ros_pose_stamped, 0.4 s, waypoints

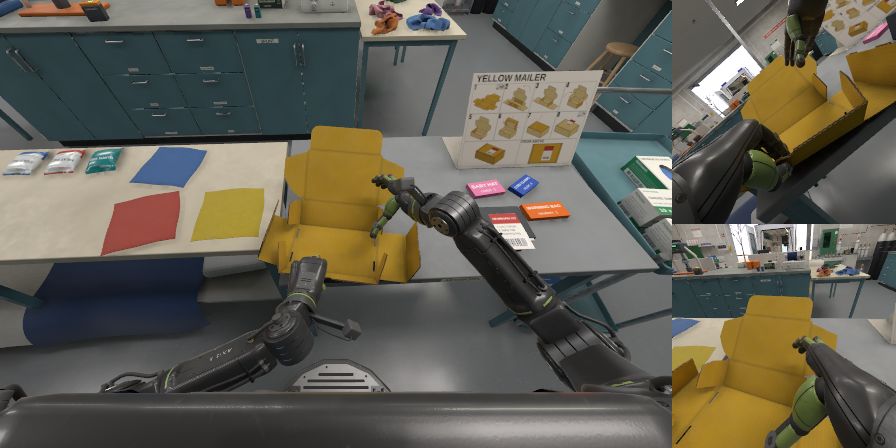R 497 -88 939, 11 63 -77, 99 -13 3, 96, tips 15 -36 106, 21 130 107, 4 130 108, -13 131 105, -30 124 85. L 354 37 851, 38 -6 -92, -91 12 -39, 0, tips 16 -43 122, 20 -56 124, 4 -57 124, -12 -56 122, -27 -56 109. Base. Head 0 54. Camera 95 -1 1430, 59 0 -81, 0 -100 0
right_pose: {position: {x: 0.4970, y: -0.0882, z: 0.9395}, orientation: {x: -0.703, y: -0.625, z: -0.266, w: 0.214}}
right_gripper: {position: 0.0960}
right_thumb: {thumb_x: 0.0150, thumb_y: -0.0363, thumb_z: 0.1057}
right_index: {index_x: 0.0214, index_y: 0.1301, index_z: 0.1068}
right_middle: {middle_x: 0.0043, middle_y: 0.1300, middle_z: 0.1078}
right_ring: {ring_x: -0.0128, ring_y: 0.1307, ring_z: 0.1046}
right_little: {little_x: -0.0303, little_y: 0.1240, little_z: 0.0847}
left_pose: {position: {x: 0.3544, y: 0.0372, z: 0.8513}, orientation: {x: -0.647, y: 0.736, z: -0.151, w: 0.128}}
left_gripper: {position: 0.0000}
left_thumb: {thumb_x: 0.0156, thumb_y: -0.0427, thumb_z: 0.1218}
left_index: {index_x: 0.0202, index_y: -0.0558, index_z: 0.1239}
left_middle: {middle_x: 0.0039, middle_y: -0.0565, middle_z: 0.1239}
left_ring: {ring_x: -0.0123, ring_y: -0.0562, ring_z: 0.1216}
left_little: {little_x: -0.0271, little_y: -0.0559, little_z: 0.1090}
base: {forward: 0.0000, left: 0.0000, turn_left: 0.000}
head: {pan: -0.001, tilt: 0.944}

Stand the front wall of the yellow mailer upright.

right_pose: {position: {x: 0.4973, y: -0.0883, z: 0.9394}, orientation: {x: -0.703, y: -0.625, z: -0.266, w: 0.214}}
right_thumb: {thumb_x: 0.0145, thumb_y: -0.0367, thumb_z: 0.1061}
right_index: {index_x: 0.0214, index_y: 0.1300, index_z: 0.1069}
right_middle: {middle_x: 0.0042, middle_y: 0.1300, middle_z: 0.1077}
right_ring: {ring_x: -0.0129, ring_y: 0.1312, ring_z: 0.1043}
right_little: {little_x: -0.0306, little_y: 0.1248, little_z: 0.0834}
left_pose: {position: {x: 0.3745, y: 0.0316, z: 0.8605}, orientation: {x: -0.685, y: 0.722, z: -0.074, w: 0.063}}
left_thumb: {thumb_x: 0.0183, thumb_y: -0.0652, thumb_z: 0.1115}
left_index: {index_x: 0.0201, index_y: -0.0432, index_z: 0.1186}
left_middle: {middle_x: 0.0042, middle_y: -0.0502, middle_z: 0.1212}
left_ring: {ring_x: -0.0116, ring_y: -0.0521, ring_z: 0.1197}
left_little: {little_x: -0.0271, little_y: -0.0553, little_z: 0.1090}
base: {forward: 0.0000, left: 0.0001, turn_left: 0.000}
